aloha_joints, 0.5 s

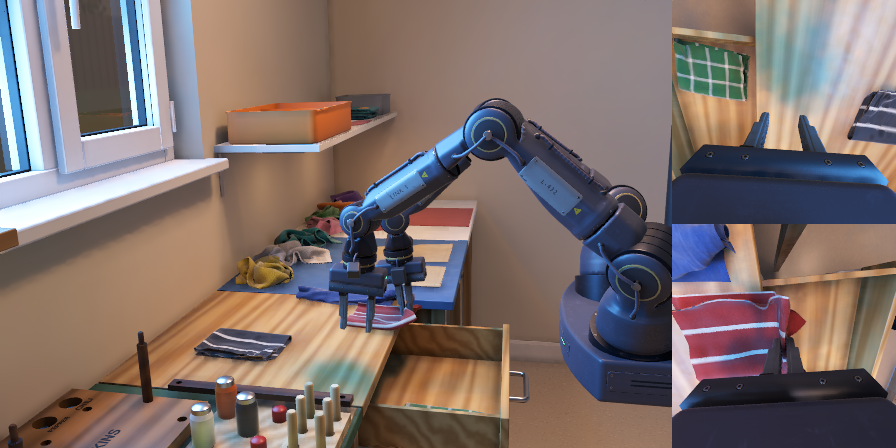R joints -20 56 -16 82 -6 54 -75, 518 -113 793, -12 0 -99, -99 0 12, 6. L joints -23 54 -21 75 -5 52 -77, 587 115 843, 8 0 -100, 100 0 8, 42. Torso joints 467. Base. Camera 289 1355 1353, 25 -94 -23, -97 -25 -4
[-0.397, 0.946, -0.361, 1.307, -0.083, 0.906, -1.347, 0.38, -0.347, 0.974, -0.282, 1.434, -0.111, 0.938, -1.310, 0.06, 0.467, 0.000, 0.000, 0.000]

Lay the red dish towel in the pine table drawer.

[-0.397, 0.947, -0.361, 1.307, -0.083, 0.906, -1.347, 0.38, -0.353, 0.966, -0.281, 1.465, -0.111, 0.939, -1.303, 0.05, 0.467, 0.000, 0.000, 0.000]
